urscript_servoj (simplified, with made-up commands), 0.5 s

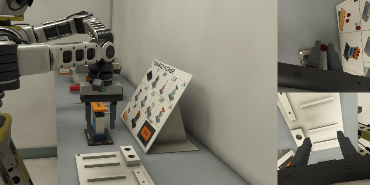R joints 112 86 -110 126 -88 91 -50, 322 -349 143, 0 0 -100, -100 1 0, 54. L joints 106 6 -102 95 -84 100 -25, 406 29 174, 13 36 -92, 94 -35 0, 14. Torso joints 434. Base. Camera 193 -1206 436, 26 94 -22, 97 -26 3
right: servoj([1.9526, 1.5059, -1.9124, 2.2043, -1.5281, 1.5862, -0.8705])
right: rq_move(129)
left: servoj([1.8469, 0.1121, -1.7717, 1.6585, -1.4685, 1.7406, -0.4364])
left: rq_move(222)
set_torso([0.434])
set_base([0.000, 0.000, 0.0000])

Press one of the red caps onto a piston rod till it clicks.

right: servoj([1.9530, 1.5051, -1.9120, 2.2042, -1.5267, 1.5865, -0.8699])
left: servoj([1.8809, -0.2542, -1.7881, 1.3237, -1.2272, 1.7542, -0.0731])
left: rq_move(255)
set_base([0.000, 0.000, 0.0002])
